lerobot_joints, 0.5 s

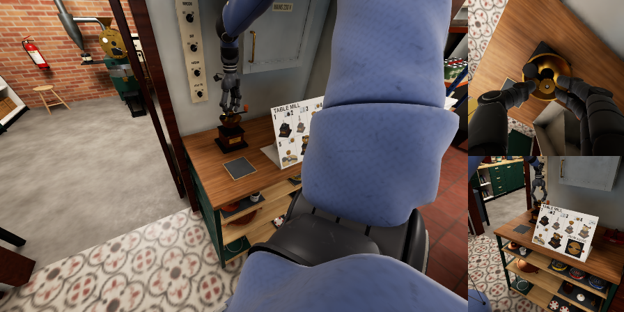R joints -20 147 -9 103 -37 42 -153, 677 -622 222, 1 0 -100, 24 -97 0, 38, tips 0 -31 177, 15 29 178, -15 30 178. Torso joints 602. Base. Head -46 40. Camera 114 -68 577, 53 -55 -65, -72 -70 0
{"j1.pos": -20.1, "j2.pos": 146.8, "j3.pos": -8.8, "j4.pos": 102.8, "j5.pos": -37.4, "j6.pos": 41.8, "j7.pos": -152.9, "grip.pos": 25, "thumb_x.pos": 0.0, "thumb_y.pos": -30.7, "thumb_z.pos": 176.8, "index_x.pos": 15.2, "index_y.pos": 29.4, "index_z.pos": 177.9, "middle_x.pos": -15.2, "middle_y.pos": 29.7, "middle_z.pos": 178.1, "t1.pos": 601.7, "forward.pos": 0.0, "left.pos": 0.0, "turn_left.pos": 0.0, "pan.pos": -46.0, "tilt.pos": 39.9}

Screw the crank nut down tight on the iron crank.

{"j1.pos": -20.2, "j2.pos": 145.5, "j3.pos": -7.4, "j4.pos": 102.7, "j5.pos": -39.5, "j6.pos": 41.0, "j7.pos": -153.5, "grip.pos": 5, "thumb_x.pos": 0.0, "thumb_y.pos": -18.4, "thumb_z.pos": 174.2, "index_x.pos": 15.2, "index_y.pos": 19.7, "index_z.pos": 177.4, "middle_x.pos": -15.2, "middle_y.pos": 19.3, "middle_z.pos": 176.5, "t1.pos": 601.5, "forward.pos": -0.1, "left.pos": -0.1, "turn_left.pos": 0.0, "pan.pos": -46.0, "tilt.pos": 39.9}
